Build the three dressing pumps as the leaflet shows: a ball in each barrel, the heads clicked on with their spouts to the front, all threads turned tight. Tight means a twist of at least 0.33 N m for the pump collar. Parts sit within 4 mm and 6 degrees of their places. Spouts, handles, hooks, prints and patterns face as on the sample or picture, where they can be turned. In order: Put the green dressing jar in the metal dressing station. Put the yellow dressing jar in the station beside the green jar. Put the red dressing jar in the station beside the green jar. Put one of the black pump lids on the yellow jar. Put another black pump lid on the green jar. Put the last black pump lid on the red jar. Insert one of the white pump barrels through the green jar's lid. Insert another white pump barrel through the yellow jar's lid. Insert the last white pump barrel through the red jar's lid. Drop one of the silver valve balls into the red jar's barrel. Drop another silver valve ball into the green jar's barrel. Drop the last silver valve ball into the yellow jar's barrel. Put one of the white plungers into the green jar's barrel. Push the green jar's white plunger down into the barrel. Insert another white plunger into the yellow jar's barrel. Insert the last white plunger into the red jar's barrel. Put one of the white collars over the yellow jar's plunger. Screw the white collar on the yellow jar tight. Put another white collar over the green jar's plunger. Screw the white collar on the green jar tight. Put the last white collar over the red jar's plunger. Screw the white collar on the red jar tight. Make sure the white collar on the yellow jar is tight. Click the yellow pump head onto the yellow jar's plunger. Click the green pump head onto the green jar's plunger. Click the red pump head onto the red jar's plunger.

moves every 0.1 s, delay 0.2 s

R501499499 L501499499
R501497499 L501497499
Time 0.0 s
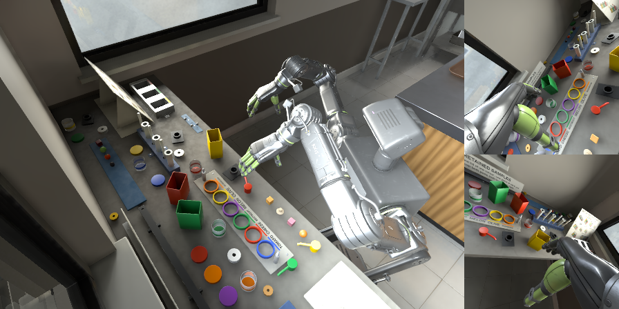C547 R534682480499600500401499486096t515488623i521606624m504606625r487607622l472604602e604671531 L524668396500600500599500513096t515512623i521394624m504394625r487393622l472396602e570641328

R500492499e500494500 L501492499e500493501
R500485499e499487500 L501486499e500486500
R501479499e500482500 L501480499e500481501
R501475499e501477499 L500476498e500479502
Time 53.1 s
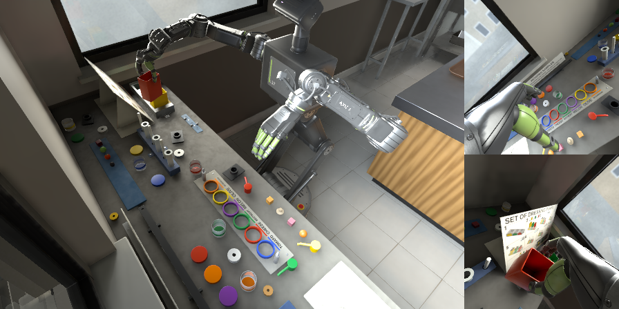C547 R405672530500600500415500553052t516510624i524578625m507578625r490543556l478542550e459638587 L530654406499600500584500554096t515512623i521394624m504394625r487393622l472396602e616643406

hold
hold
hold
R497500509500501500500
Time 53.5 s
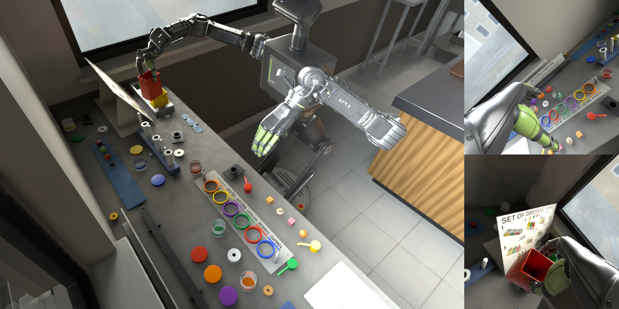C547 R405672532500600499415500553052t516510624i524578625m507578625r490543556l478542550e459638587 L530653408499600500584501553096t515512623i521394624m504394625r487393622l472396602e616643407

R492501520500503500500
R486503531500505500500
R481504539500505500500
R479505544500506500500
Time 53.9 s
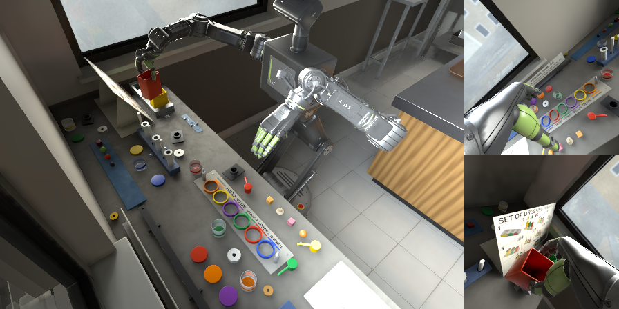C547 R403673535500600499416500555052t516510624i524578625m507578625r490543556l478542550e459638589 L530653407499600500584501553096t515512623i521394624m504394625r487393622l472396602e616643407

R479505545500507501500e504504518
R478505545500507501500e504502515
R479504544500507500500
R479504544500506500500
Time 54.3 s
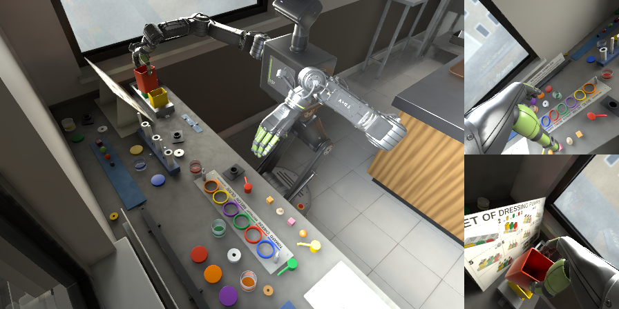C547 R394675553500600499422500562052t516510624i524578625m507578625r490543556l478542550e461641597 L530653407499600500585501553096t515512623i521394624m504394625r487393622l472396602e616643407

R479504544500506501500
R479505544500507501500
R479505544500507501500
R478504544500507501500
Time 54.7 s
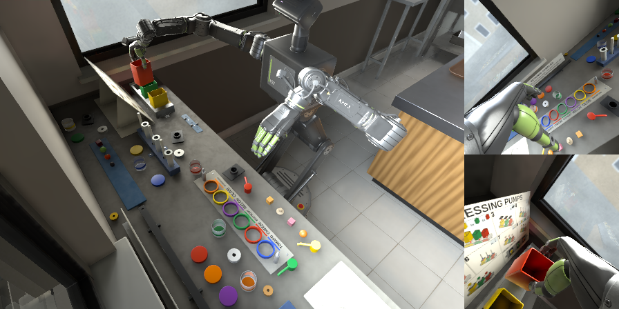C547 R384678573500600499428500570052t516510624i524578625m507578625r490543556l478542550e462643602 L530653407499600500584501553096t515512623i521394624m504394625r487393622l472396602e616643407

R479505543500506500500e497500492
R481511540501506500500
R483517535501506501500
R489530522
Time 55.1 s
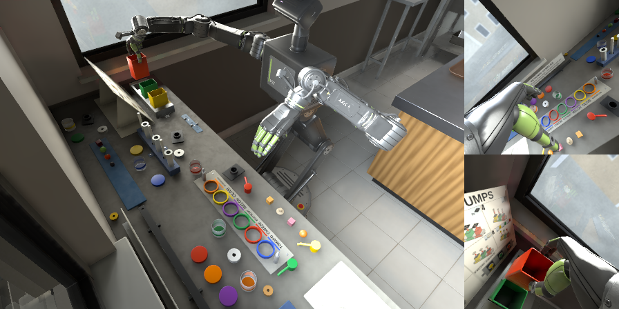C547 R374681592500600499436501577052t516510624i524578625m507578625r490543556l478542550e462645601 L530653407499600500585501553096t515512623i521394624m504394625r487393622l472396602e616643407

R496539508
R501534501
R502523500
R502510499
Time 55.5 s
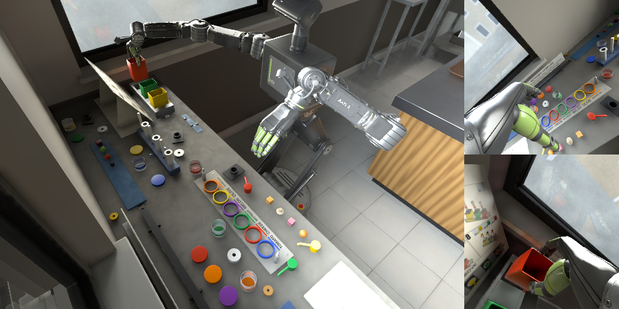C547 R369694603500600500440500580052t516510624i524578625m507578625r490543556l478542550e460650599 L530653407499600500584501553096t515512623i521394624m504394625r487393622l472396602e616643407

R502502499
hold
hold
hold
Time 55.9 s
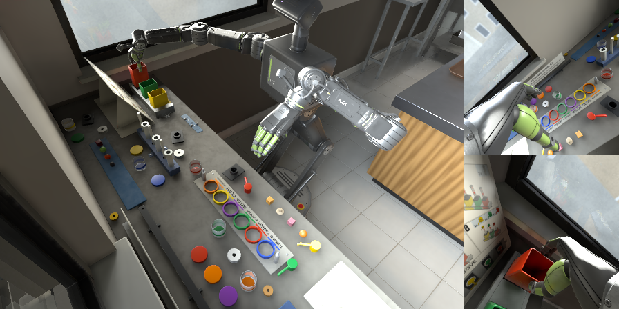C547 R369701603499600500440500580052t516510624i524578625m507578625r490543556l478542550e460653600 L530653407499600500584501553096t515512623i521394624m504394625r487393622l472396602e616643407

hold
R502497499
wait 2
R502498500
hold
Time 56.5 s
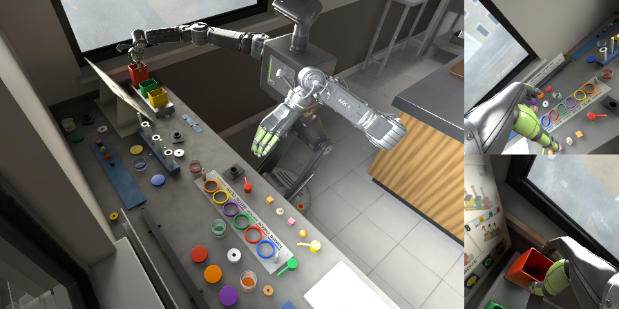C547 R369701602499600500440500580052t516510624i524578625m507578625r490543556l478542550e460653600 L530653407499600500584501553096t515512623i521394624m504394625r487393622l472396602e616643407

hold
R500503502500501499500
R498507504501501498500
R498505503
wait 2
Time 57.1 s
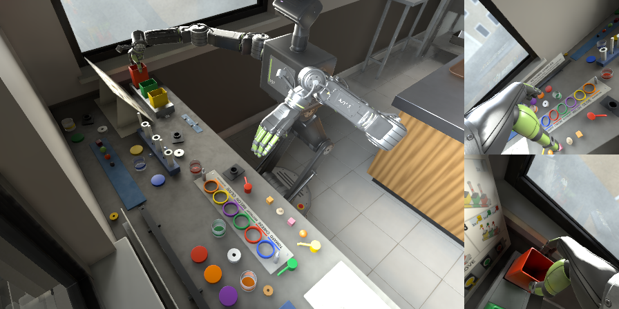C547 R368703603501600500441500580052t516510624i524578625m507578625r490543556l478542550e459654597 L530653407499600500584501553096t515512623i521394624m504394625r487393622l472396602e616643407

hold
hold
hold
hold
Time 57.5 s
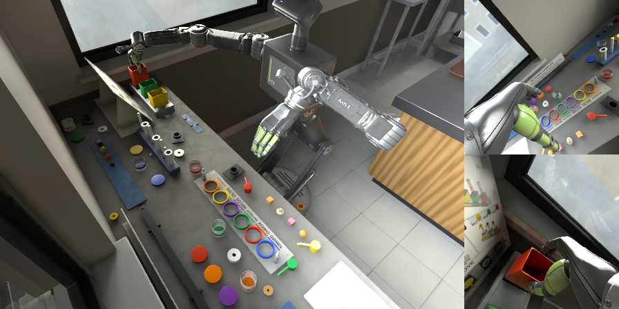C547 R368703604501600501441500580052t516510624i524578625m507578625r490543556l478542550e459654596 L530653407499600500585501553096t515512623i521394624m504394625r487393622l472396602e616643407

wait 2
R502499499500500499500
R503500498499500499500m499490497
R502501498
R502501500
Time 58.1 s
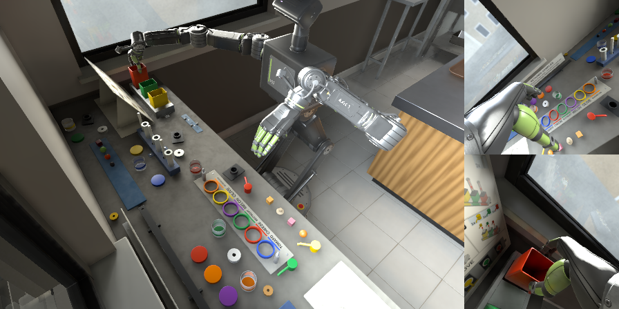C547 R368703603502600501441501580052t516510624i524578625m507578625r490543556l478542550e459654596 L530653407499600500584501553096t515512623i521394624m504394625r487393622l472396602e616643407

R502501500
R502501500
R502502500
R502503501
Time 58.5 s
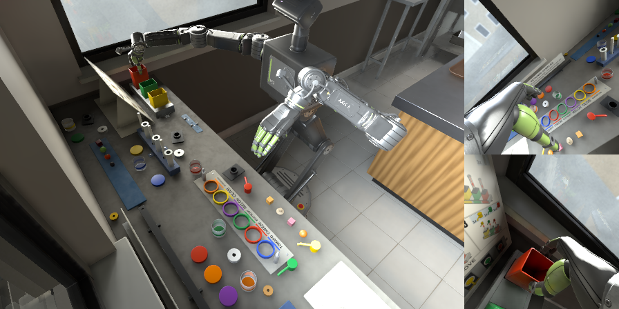C547 R368705603502600500441501580052t516510624i524578625m506578625r490543556l478542550e459655596 L530653407499600500585501553096t515512623i521394624m504394625r487393622l472396602e616643407

hold
R501499500
hold
hold
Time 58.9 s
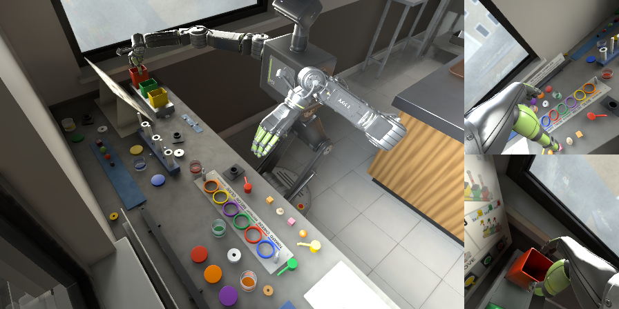C547 R368706603502600500441501580052t516510624i524578625m506578625r490543556l478542550e459655596 L530653407499600500584501553096t515512623i521394624m504394625r487393622l472396602e616643407

R502505500
R502511500
R502514500
R502514500
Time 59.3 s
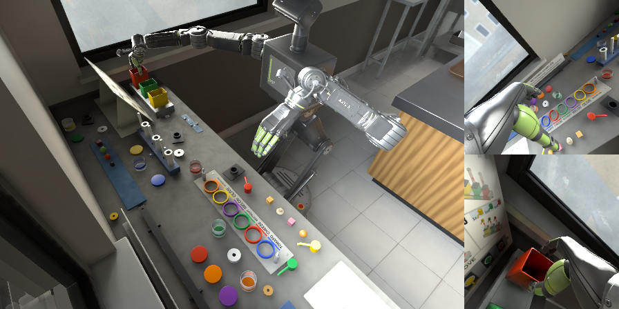C547 R368708603502600500440501580052t516510624i524578625m506578625r490543556l478542550e459656596 L530653407499600500584501553096t515512623i521394624m504394625r487393622l472396602e616643407

R502512500
R501507500
hold
hold
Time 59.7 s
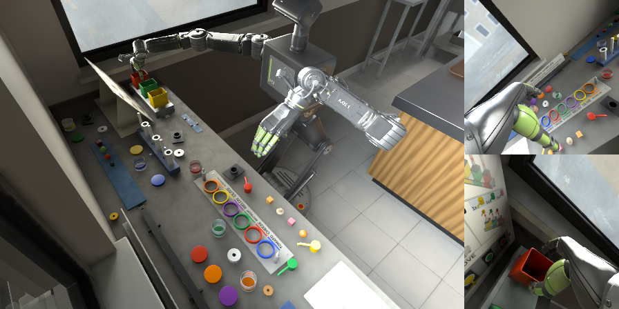C547 R368714603502600500441501580052t516510624i524578625m506578625r490543556l478542550e459659595 L530653407499600500584501553096t515512623i521394624m504394625r487393622l472396602e616643407

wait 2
Rt500511499i500495499m500496499
Rt500501500i500500501m500499500
R502498500t500498500i500502500m500502500
Rt500496500i500504500m500504500
Rt500491500i500513500m500512500r500499502l500499501
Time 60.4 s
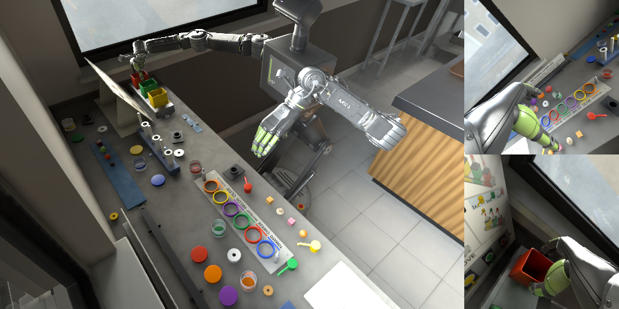C547 R368714603502600500441501580055t516508624i524579626m506578625r490543556l478542550e458659595 L530653407499600500584501553096t515512623i521394624m504394625r487393622l472396602e616643407

Rt500491500i500513500m500512500r500496504l501498505
Rt500497500i500508500r500499505l500499504
Rr500499503l501498504
R501497500r500501504l501499504
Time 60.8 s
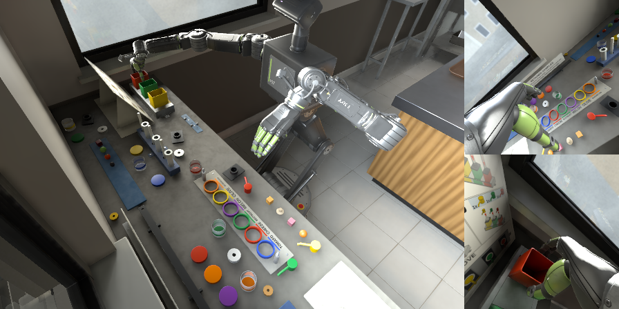C547 R368714603502600500441501580076t516500624i524591626m506590625r490541559l478540553e459659595 L530653407499600500584501553096t515512623i521394624m504394625r487393622l472396602e616643407

R501488500t499501500l501499504
R503479498500499500500t499502500m500499500r500499505l500500503e500487502 Le500500500
R511473490500495500500t500501500m500500501r500500502
R519471481500490500500t500501500m500499501r500499502l500500501
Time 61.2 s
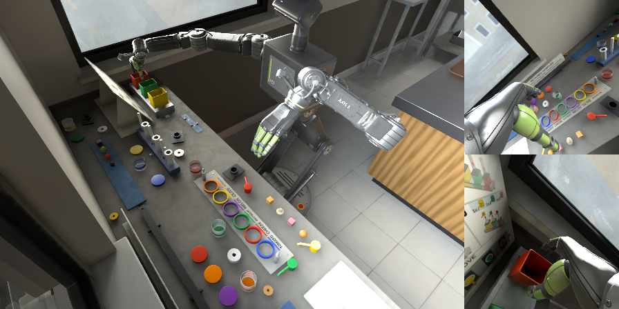C547 R368711603502600500440501580075t515502624i524592626m506592625r490541563l479539558e458659595 L530653407499600500584501553096t515512623i521394624m504394625r487393622l472396602e616643407

R528481472500486500500i500499500
R534493464499483499500t500501500i500498500m500498500
R536499460499481499500t500505500
R536499458499481500500t500502500i500498500
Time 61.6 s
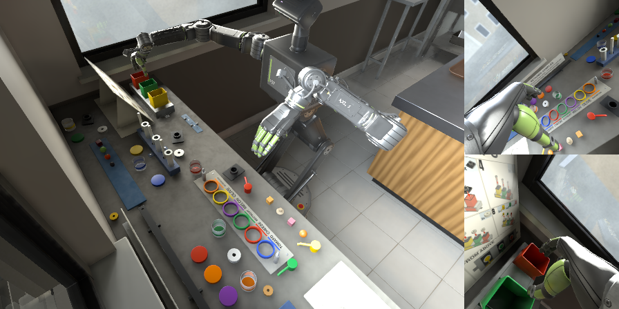C547 R377702593502600501428501569073t515503624i524591626m506591626r490540566l478539559e463652607 L530653407499600500585501553096t515512623i521394624m504394625r487393622l472396602e616643407

R536499458499481500500t500505500m500498499
R537500459499480499500t499500500i500501500m501500500e507500511
R537500460499480499500t500499500i500499500m500499500e504498506
R536499460499481499500t500499500i500498500m500499500e503497504
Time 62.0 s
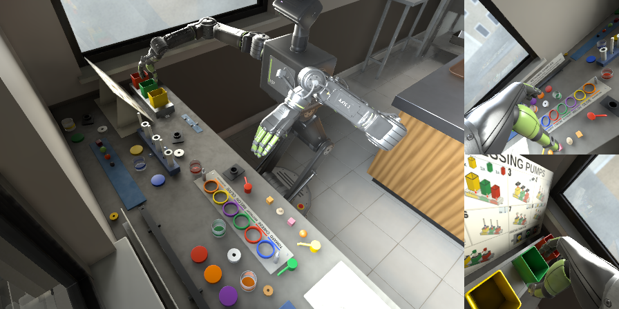C547 R392702575501600501411501546067t515507624i524589626m506589625r490540566l478539560e469653617 L530653407499600500585501553096t515512623i521394624m504394625r487393622l472396602e616643407

R536500460499481499500
R536499459499481500500i500501500
R536500459499481500500t500505500i500498500m500498500r500500499l501500499
R535500460499481499500t500501500i500501500m501500500r500501500l501500500
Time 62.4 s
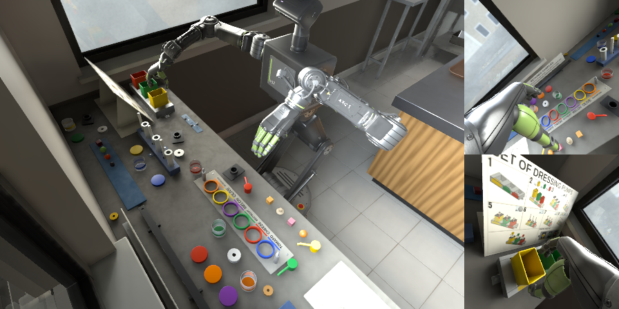C547 R408702557501600500402501518067t515506624i524588626m506588625r490540566l478539560e470653619 L530653407499600500584501553096t515512623i521394624m504394625r487393622l472396602e616643407

R536501461500481499500t500505500i500497500m500498500
R536502461500481500500t501500500i499500500m500500501r500500501e493496489
R535504460499481500500t500504500i500498500m500498500r500500499
R535505460499481499500t500499500i500501500m500499500r500499500
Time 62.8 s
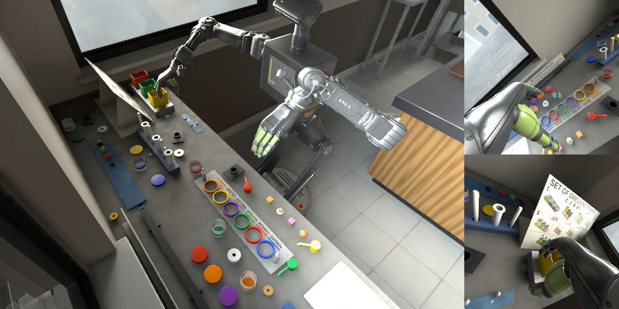C547 R423703539501600501401501489062t515509624i524587626m506587625r490541566l479539559e468653617 L530653407499600500584501553096t515512623i521394624m504394625r487393622l472396602e616643407

R535506461499481499500i500498500
R535507462499481500500t500499500i500498500m500499500
R535506461500481500500e488499473
R535506461500481500500t500501500i500498500m500498500e488498472
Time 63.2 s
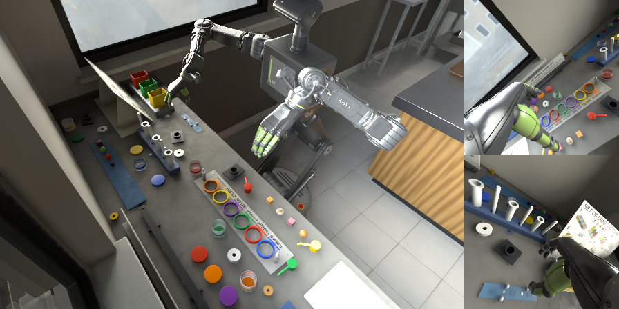C547 R438706521501600500408501461061t515509624i524586626m506586625r490540566l479539559e464652609 L530653407499600500584501553096t515512623i521394624m504394625r487393622l472396602e616643407

R535506461499481500500t500505500m500498500r500501499e490500469 Le499500500
R536507461499481500500t500501500i500498500r500501500e491501466
R536507462500481500500t500504500i500498500m500498500
R535504462499482500500t500499500i500500499m500499500
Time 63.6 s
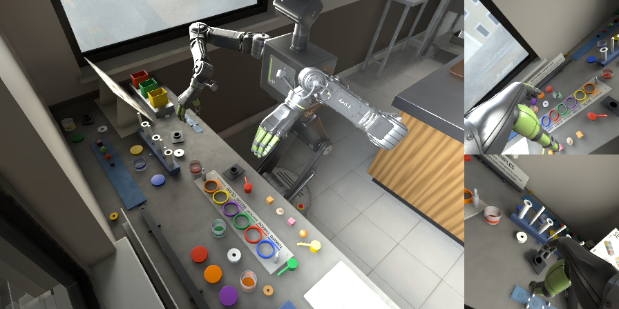C547 R453709503501600501423501436057t515512624i524584626m506584625r490540566l479539559e459652596 L530653407499600500584501554096t515512623i521394624m504394625r487393622l472396602e617642407

R534506462499482500500i500499500
R534507462499481500500t499500500e497503461
R534507461499481500500m500499500e499502460
R535507461500481500500t500501500e502504457
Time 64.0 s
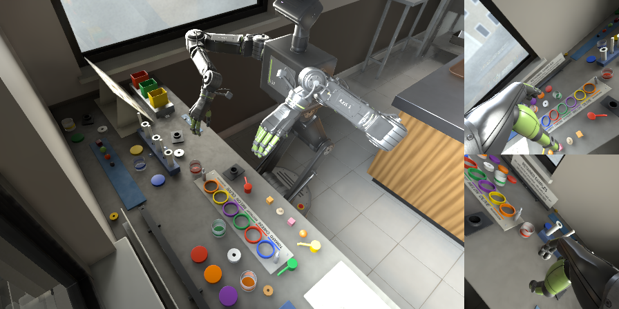C547 R468712485500600501444501417056t515512624i524583625m506582625r490541566l479539559e456654580 L530653407499600500585501553096t515512623i521394624m504394625r487393622l472396602e616643407

R535507462500481500500t501505500i500498500m500497500r500500499e504505459
R535505462499481500500t500501500m500498500r500499500e507504459
R535505462499482500500t500504500i500497500m500498500e509505459
R534506463499482500500t500499500i501500500e512506459
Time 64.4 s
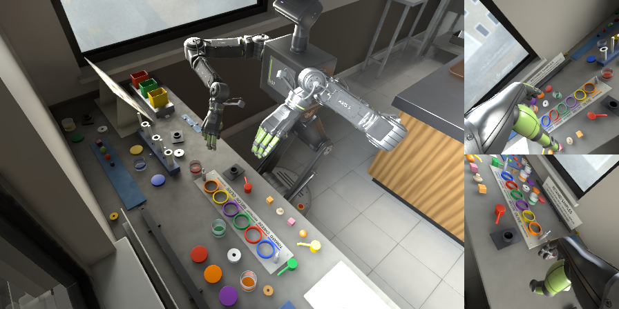C547 R484716467500600501471501404051t515515624i524581626m506581625r490541566l479539559e456655561 L530653407499600500584501553096t515512623i521394624m504394625r487393622l472396602e616643407

R532510464499482499500i500499500e514509461
R529514468500484499500e515512465
R520517479499489500500e512512475
R510519491499495500500
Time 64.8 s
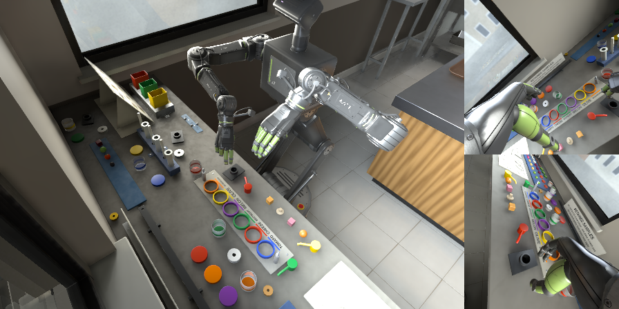C547 R498720450500600501498501400050t515514624i524580626m506579625r490540566l479539559e461657543 L530653407499600500584501553096t515512623i521394624m504394625r487393622l472396602e616642407

R503514499
R500503502499500500500 L500497503
hold
hold
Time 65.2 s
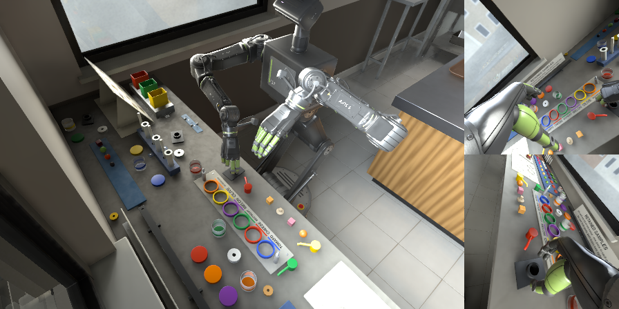C547 R502726446500600501505501400050t515514624i524579626m506579625r490540566l479539559e465662536 L530653407499600500585501553096t515512623i521394624m504394625r487393622l472396602e616642407

hold
hold
hold
R499499502
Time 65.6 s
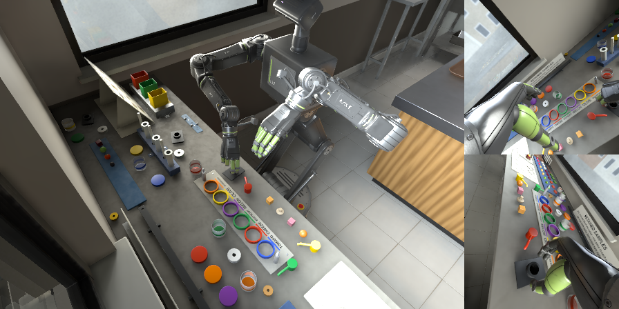C547 R502726446500600500505500400050t515514624i524579626m506579625r490540566l479539559e465662537 L530653407499600500585501553096t515512623i521394624m504394625r487393622l472396602e616642407

hold
hold
hold
R501505503
R501510503499500500500
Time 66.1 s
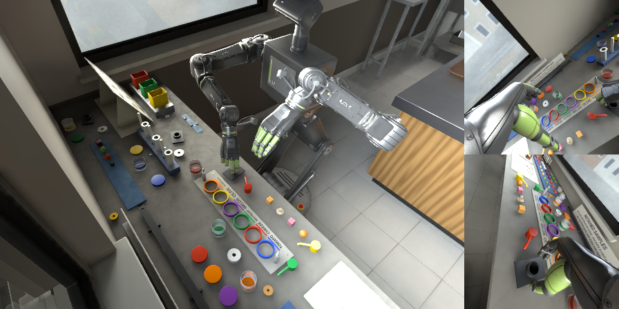C547 R502726446500600500505500400050t515514624i524579626m506579625r490540566l479539559e465662537 L530653407499600500584501553096t515512623i521394624m504394625r487393622l472396602e616642407

R500512503
R500512502t500505500i500495500m500495500
R500509502
R501505501t500505500i500495500m500495500
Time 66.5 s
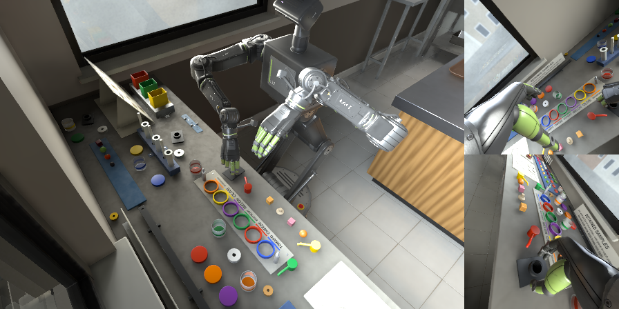C547 R502730447500600500505500400050t515514624i524579626m506579625r490540566l479539559e465665537 L530653407499600500584501553096t515512623i521394624m504394625r487393622l472396602e616642407

R500501501t500504500i500495500m500495500
Rt500504500i500494500m500495500
Rt500504500i500494500m500495500
Rt500504500i500494500m500495500
